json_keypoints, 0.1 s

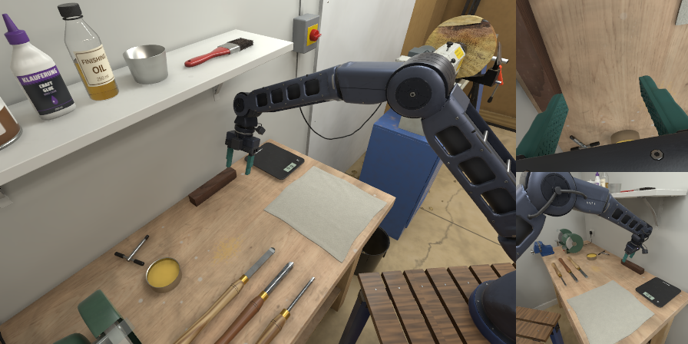R 648 638 1019, -30 23 -93, -58 -82 -1, 72. Camera -144 589 1682, 75 -2 -66, -6 -100 -4
{"arm": {"points": [683.3, 611.3, 1129.9, 674.2, 676.0, 1019.2, 621.0, 601.0, 1018.0]}}

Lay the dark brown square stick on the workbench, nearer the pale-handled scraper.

{"arm": {"points": [726.8, 640.3, 1100.6, 714.4, 713.8, 995.9, 652.9, 645.4, 995.6]}}
